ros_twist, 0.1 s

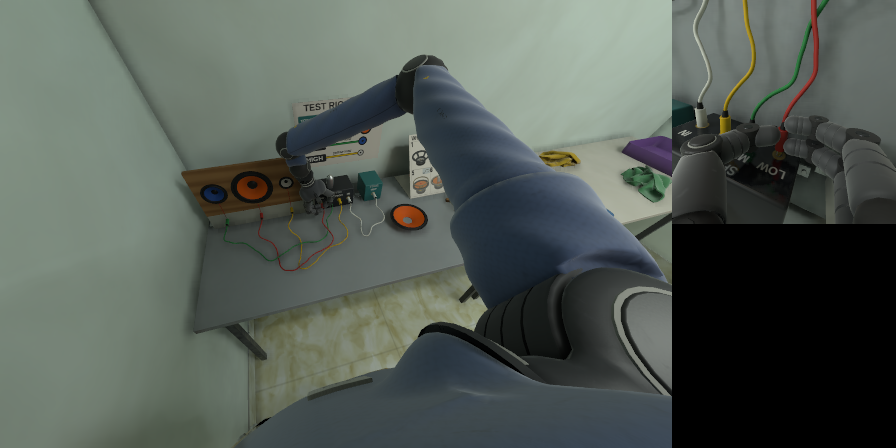R 842 -297 41, 5 -31 -95, 6 95 -31, 4, tips 0 -16 158, 15 10 158, -15 11 161. Base. Head -25 48. Camera 129 -38 770, 61 -28 -74, -42 -91 0

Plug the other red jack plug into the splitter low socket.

twist: {linear: {x: 0.024, y: -0.009, z: 0.002}, angular: {x: 0.00, y: 0.00, z: 0.00}}
gripper: {position: 0.000}
thumb: {thumb_x: 0.000, thumb_y: 0.000, thumb_z: 0.000}
index: {index_x: 0.000, index_y: 0.000, index_z: 0.000}
middle: {middle_x: 0.000, middle_y: 0.000, middle_z: 0.000}
cmd_vel: {linear: {x: 0.000, y: 0.000}, angular: {z: 0.00}}
head: {pan: 0.00, tilt: 0.00}
